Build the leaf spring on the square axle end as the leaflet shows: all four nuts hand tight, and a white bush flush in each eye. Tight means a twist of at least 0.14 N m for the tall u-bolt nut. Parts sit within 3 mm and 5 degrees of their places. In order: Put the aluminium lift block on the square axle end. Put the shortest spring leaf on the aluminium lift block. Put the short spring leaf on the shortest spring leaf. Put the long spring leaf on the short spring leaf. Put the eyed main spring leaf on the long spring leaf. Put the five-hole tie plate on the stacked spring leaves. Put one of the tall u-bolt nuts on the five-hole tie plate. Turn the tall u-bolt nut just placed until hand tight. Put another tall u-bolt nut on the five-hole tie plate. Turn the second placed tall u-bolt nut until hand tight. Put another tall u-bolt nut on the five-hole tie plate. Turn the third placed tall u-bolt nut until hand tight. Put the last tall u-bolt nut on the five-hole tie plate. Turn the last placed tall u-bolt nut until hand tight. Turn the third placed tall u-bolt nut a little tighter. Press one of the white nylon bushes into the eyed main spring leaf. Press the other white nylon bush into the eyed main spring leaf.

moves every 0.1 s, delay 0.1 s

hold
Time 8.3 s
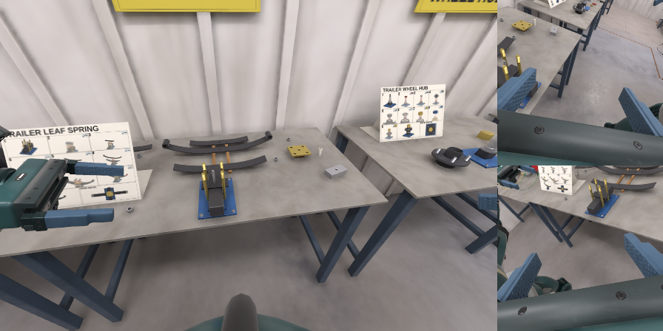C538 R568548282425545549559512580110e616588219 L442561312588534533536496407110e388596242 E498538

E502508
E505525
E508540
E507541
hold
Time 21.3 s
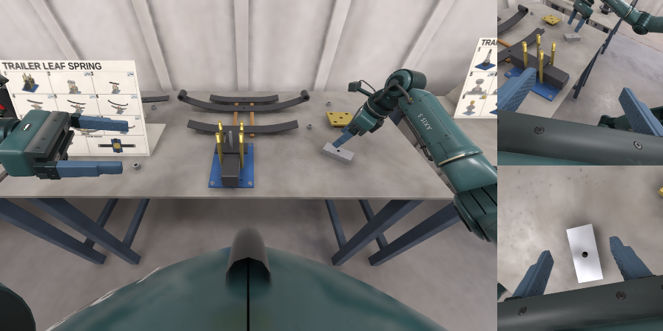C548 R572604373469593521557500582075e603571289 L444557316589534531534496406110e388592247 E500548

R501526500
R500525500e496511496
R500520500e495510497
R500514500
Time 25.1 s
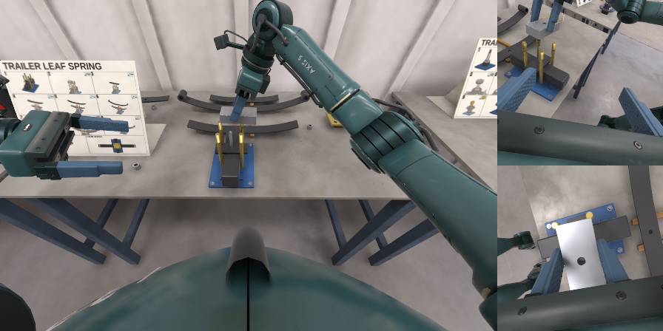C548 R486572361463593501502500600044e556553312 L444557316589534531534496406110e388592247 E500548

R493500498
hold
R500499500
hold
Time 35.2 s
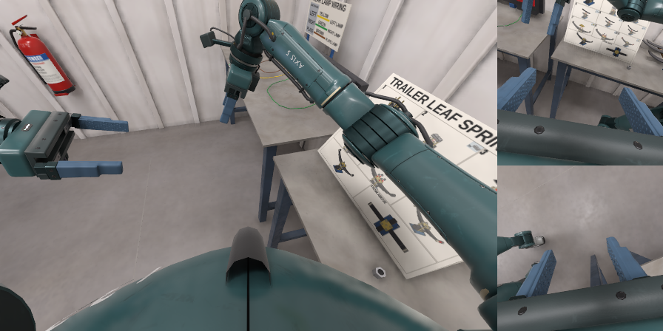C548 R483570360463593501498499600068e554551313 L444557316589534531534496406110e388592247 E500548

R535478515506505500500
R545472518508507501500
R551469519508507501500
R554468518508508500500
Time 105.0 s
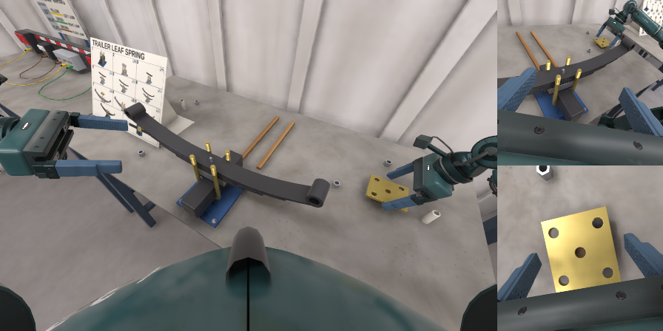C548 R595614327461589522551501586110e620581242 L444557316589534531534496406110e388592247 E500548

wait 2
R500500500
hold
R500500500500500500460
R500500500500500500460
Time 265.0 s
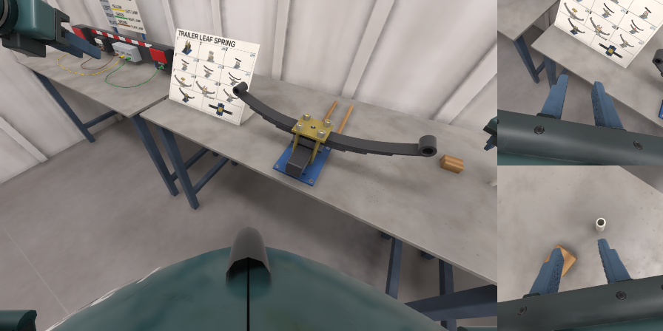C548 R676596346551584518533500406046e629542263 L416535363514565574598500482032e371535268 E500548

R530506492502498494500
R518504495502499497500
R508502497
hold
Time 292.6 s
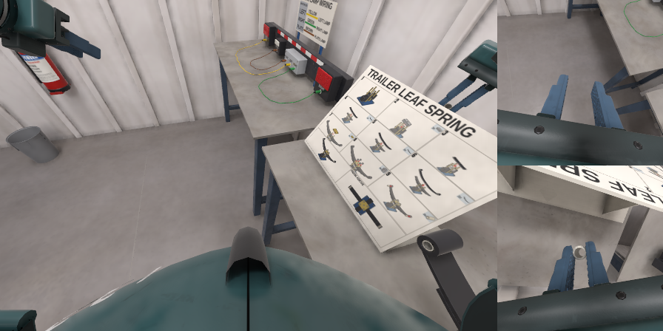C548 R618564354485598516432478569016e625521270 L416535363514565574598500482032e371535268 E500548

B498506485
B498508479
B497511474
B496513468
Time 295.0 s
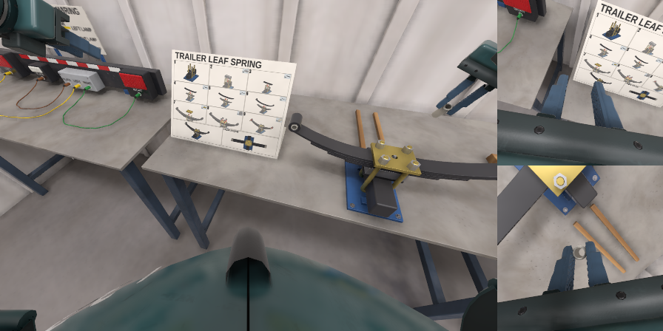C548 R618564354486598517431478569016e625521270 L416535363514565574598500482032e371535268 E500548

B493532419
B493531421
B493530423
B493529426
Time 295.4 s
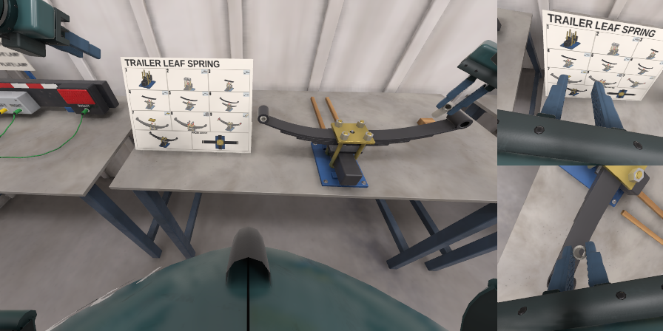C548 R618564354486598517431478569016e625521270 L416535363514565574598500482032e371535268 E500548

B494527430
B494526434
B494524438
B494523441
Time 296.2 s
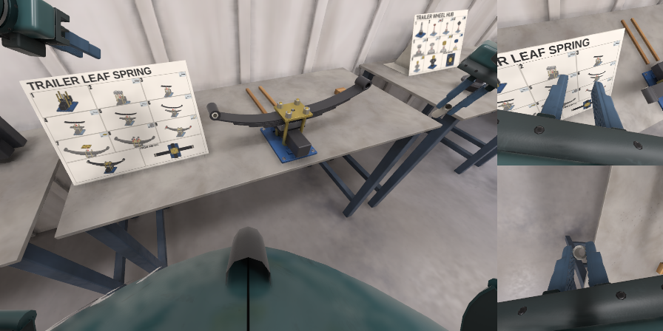C548 R618564354486598517431478569016e625521270 L416535363514565574598500482032e371535268 E500548

B497512468
B497510474
B498508480
B498506486
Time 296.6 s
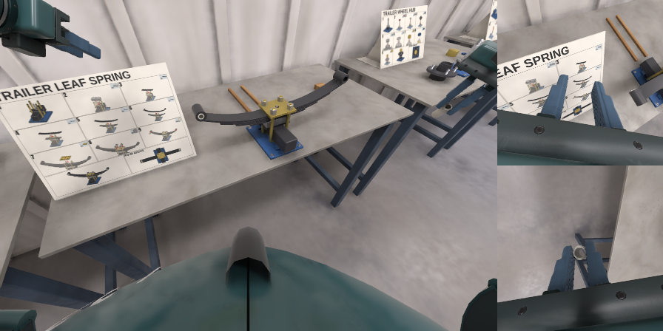C548 R618564354486598517431478569016e625521270 L416535363514565574598500482032e371535268 E500548

B499503492
hold
hold
hold
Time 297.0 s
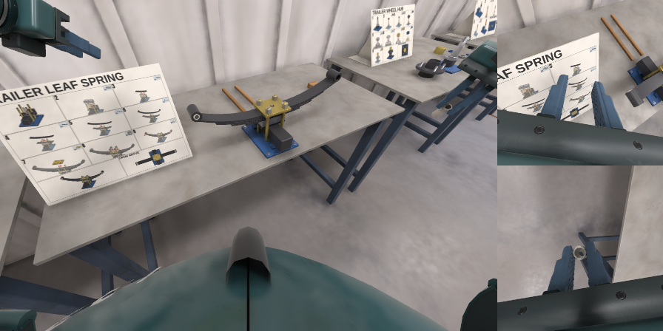C548 R618564354486598517431478569016e625521270 L416535363514565574598500482032e371535268 E500548

hold
R498501504502500497500
R497503509505499494500
R494505516511498489500
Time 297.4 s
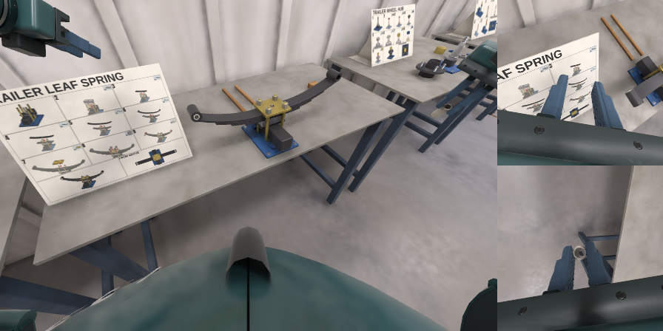C548 R617564355487598518431479569016e625521270 L416535363514565575598500482032e371535268 E500548

R492506522516498484500
R489507527521497480500
R488508530525496479500
R487508530527494479500
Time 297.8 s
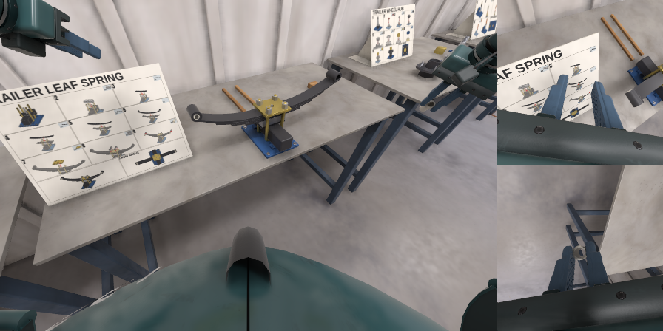C548 R614567364508592538424480562016e626522268 L416535363514565574598500482032e371535268 E500548

R488507529527493480500
R488506529528491481500
R487505529527488481500e499511506
R487504529525485481500e498512508
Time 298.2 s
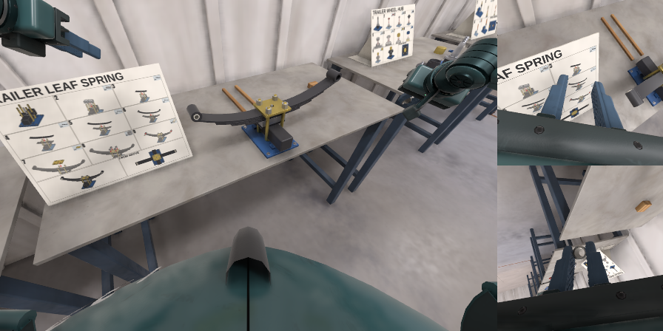C548 R608570377525564573412483545016e627526268 L416535363514565574598500482032e371535268 E500548

R486503530522482481500
R486502530518479481500
R485500531515476481500
R485498531510475481500
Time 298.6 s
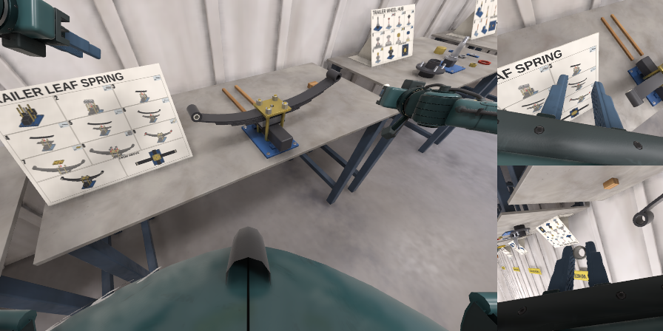C548 R601572389514531594401498515016e625532272 L416535363514565574598500482032e371535268 E500548

R483498530505474480500
R482496528499476479500
R480495526494479477500
R478492522492484478500
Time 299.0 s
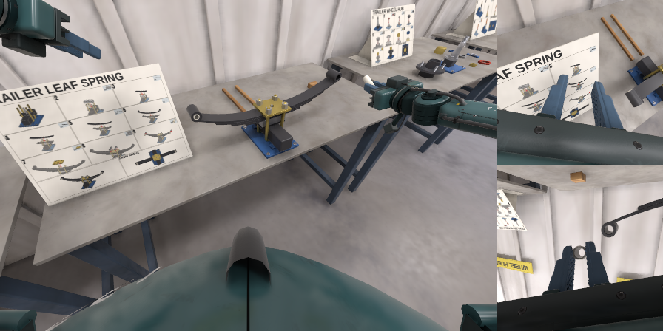C548 R593571402484523596406526478016e621536279 L416535363514565574598500482032e371535268 E500548

R480491517491490480500
R486493511492495485500
R493494506495498490500
R497498503498500495500
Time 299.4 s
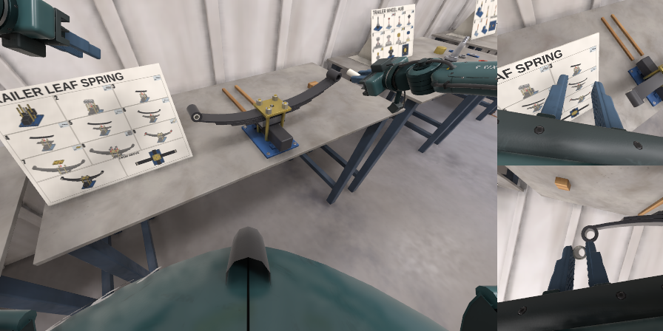C548 R585568409477541589422547458016e610520290 L416535363514565575598500482032e371535268 E500548

hold
R500500500
hold
hold
R500504501
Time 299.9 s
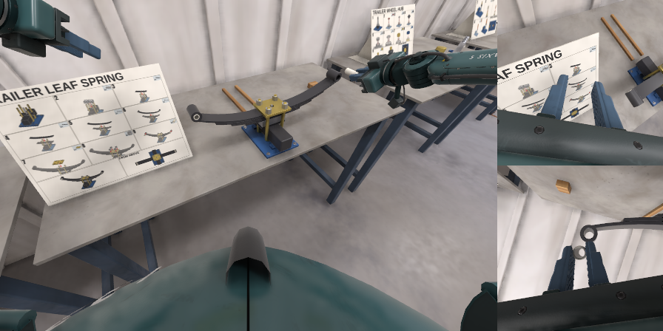C548 R584567410479543588425550457016e607516292 L416535363514565575598500482032e371535268 E500548

R499508502499500500500
R499513504
R498516505499501499500
R497516506
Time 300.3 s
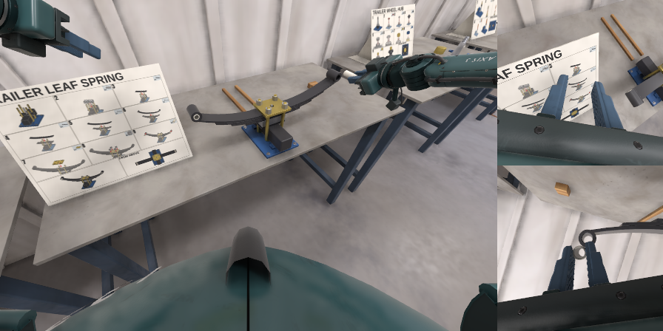C548 R584570411479544587425550457016e606518293 L416535363514565574598500482032e371535268 E500548

R497511506499500499500
R498506505
R498501504
R498500502
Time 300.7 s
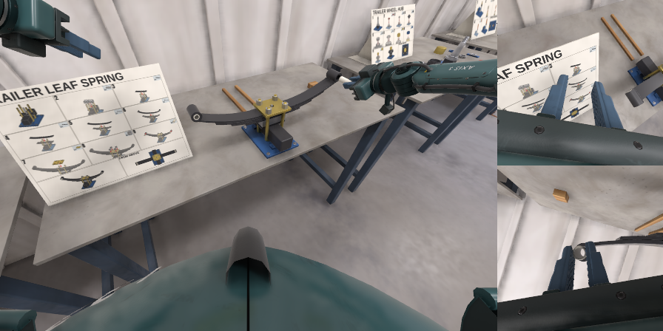C548 R583575413480545587425550457016e604522296 L416535363514565574598500482032e371535268 E500548

hold
hold
hold
R500500502
R499500504
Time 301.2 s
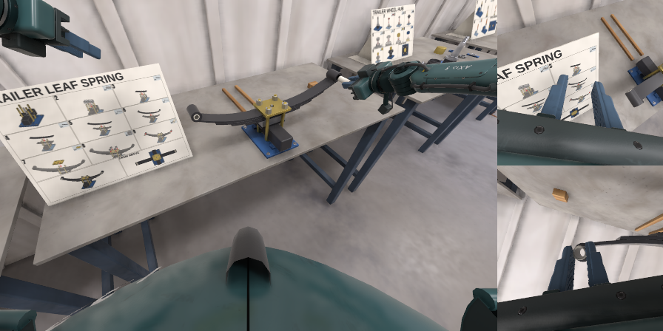C548 R583575414480545587425550457016e603522297 L416535363514565574598500482032e371535268 E500548

R498501505
R497501505
R497500505
R497500505
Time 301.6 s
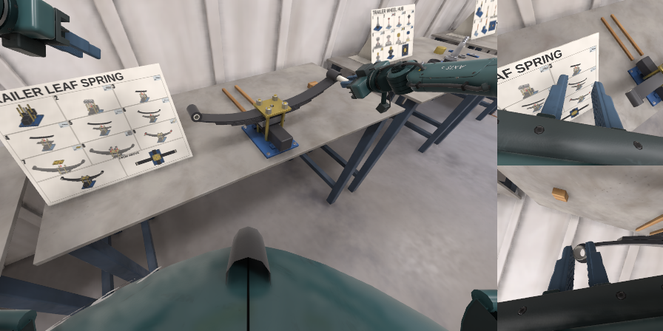C548 R582576416480545587425550457016e602523298 L416535363514565575598500482032e371535268 E500548

R498501505
R498500505
R498500505
R498500505
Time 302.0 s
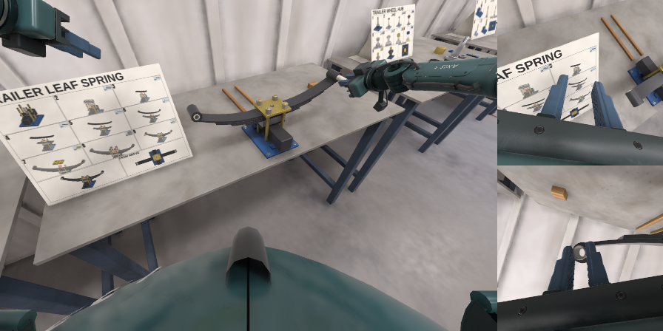C548 R580575418480545587425550456016e600524300 L416535363514565575598500482032e371535268 E500548

R498500505
R498501505
R499501504
R499501504
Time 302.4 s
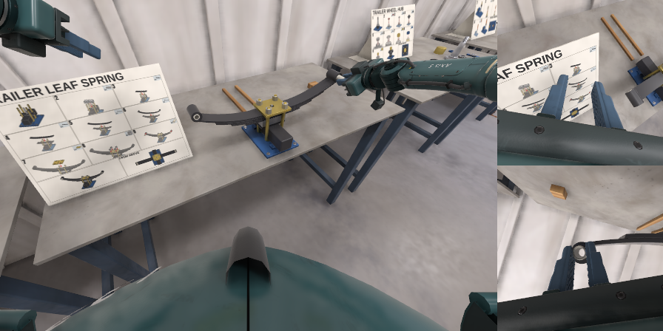C548 R579575420480545587425550457016e598525301 L416535363514565575598500482032e371535268 E500548

hold
R500501502
hold
hold
R501500501500501500514
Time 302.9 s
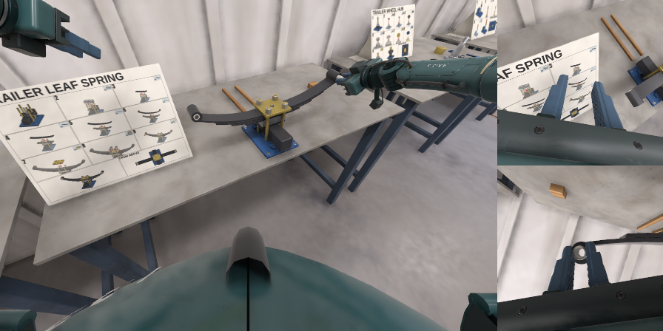C548 R579575421480545587425550457016e597525302 L416535363514565575598500482032e371535268 E500548

hold
hold
hold
hold
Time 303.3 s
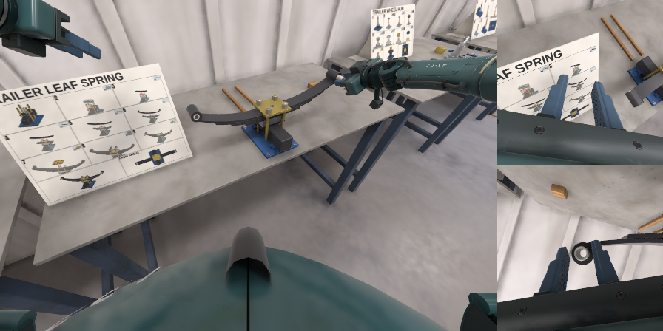C548 R579576421480545587425550457030e596525302 L416535363514565574598500482032e371535268 E500548

R499500500
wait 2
R501500498
R503500494
R505500491
R506500488
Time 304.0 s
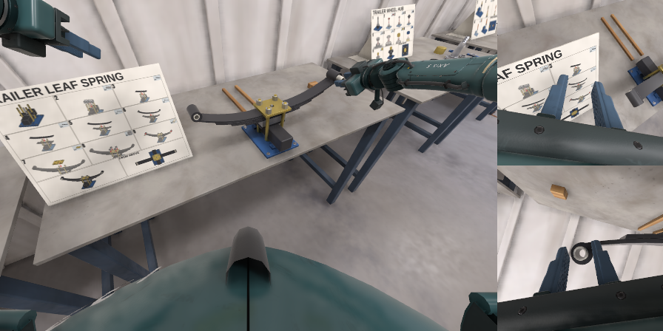C548 R580576420480545587425550457030e597524301 L416535363514565574598500482032e371535268 E500548

R504502489
R501504493
R499505498500499500470
hold
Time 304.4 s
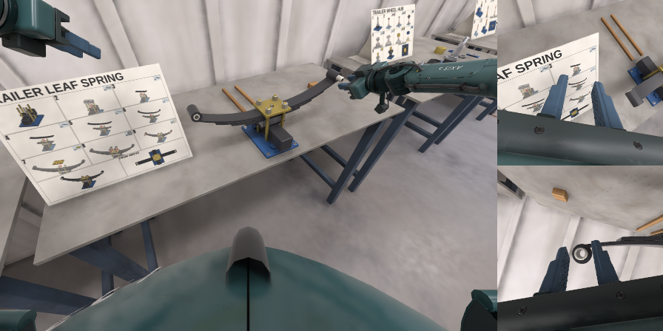C548 R581576416481545587425550457030e601523298 L416535363514565575598500482032e371535268 E500548

R500501501
R499500501
R498500502
R498500503
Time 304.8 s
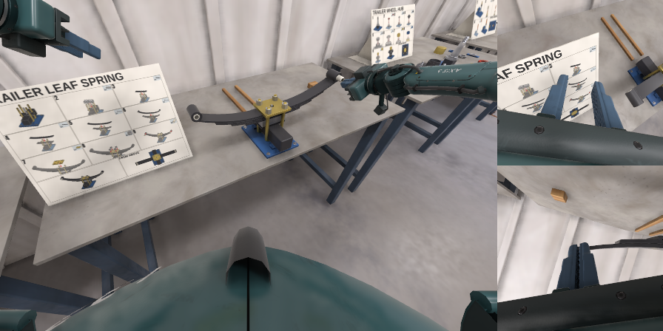C548 R581577416480545587425550457000e601524298 L416535363514565574598500482032e371535268 E500548

R497501504
R497500506
R496500507
R496500508
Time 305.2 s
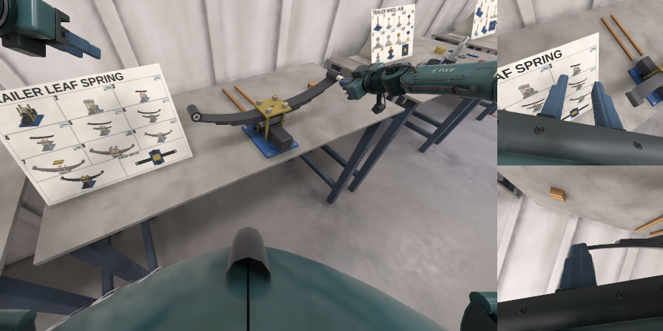C548 R580577418480545587425550457000e600525300 L416535363514565574598500482032e371535268 E500548

R496501507
R497500506
R498500504
R499500503
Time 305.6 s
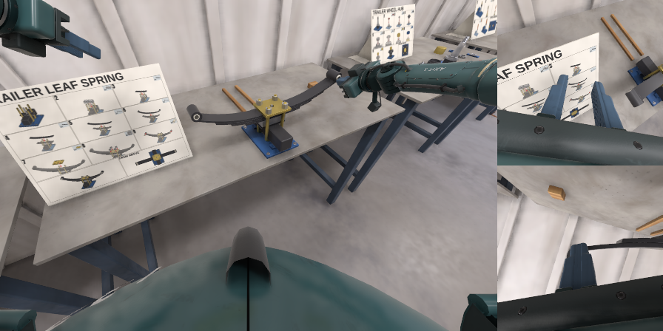C548 R578577421480545587425550457000e596526302 L416535363514565574598500482032e371535268 E500548

R499500502
hold
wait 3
R499500501
R499500502
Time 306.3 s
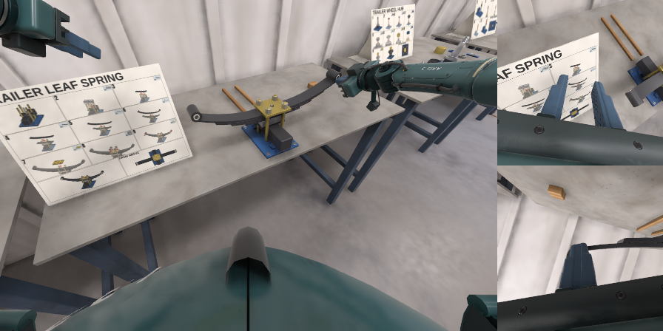C548 R578577422480545587425550457000e596527303 L416535363514565574598500482032e371535268 E500548

R498500503
R498500504
R500500500
R500500500
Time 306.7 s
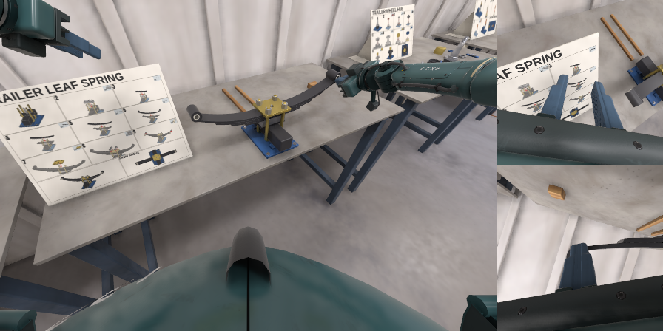C548 R578577422480545587425550457000e595527303 L416535363514565575598500482032e371535268 E500548

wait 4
R499500501
R499500502
hold
R498500503
hold
R498500504
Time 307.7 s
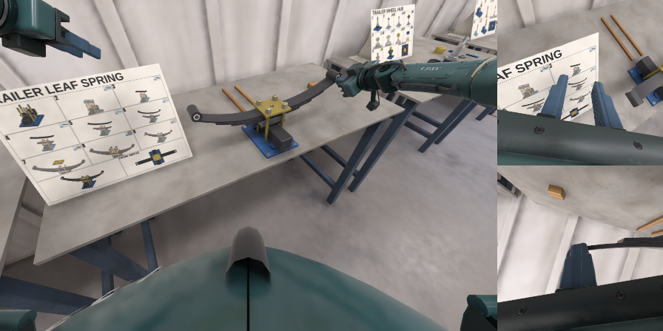C548 R577577422480545587425550457000e595527303 L416535363514565575598500482032e371535268 E500548

R497500505
hold
hold
R497500505
hold
